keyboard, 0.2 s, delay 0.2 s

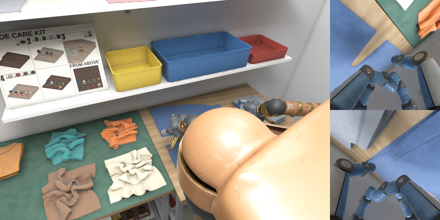R 435 802 920, -23 74 63, -94 0 -35, 64, tips 0 -42 179, -20 0 142, 0 42 179, -48 0 179. L 48 782 786, -23 75 63, -94 0 -35, 46, tips 0 33 179, -20 0 142, 0 -33 179, -28 0 179. Base. Camera 920, 0 64 77, 100 -1 0

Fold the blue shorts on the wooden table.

R> x14
